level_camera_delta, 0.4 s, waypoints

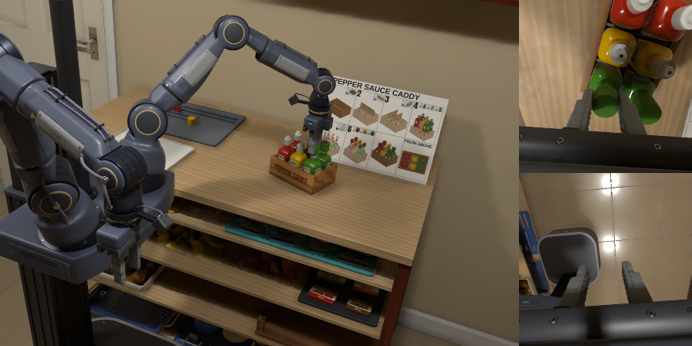R -204 721 834, 0 100 0, -38 0 -92, 40. L 233 814 1575, 1 100 0, 50 -1 87, 30. Base. Camera 962, 4 50 86, 100 -7 0

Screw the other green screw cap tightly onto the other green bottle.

R500500500 L500501502501601501470 B500500500
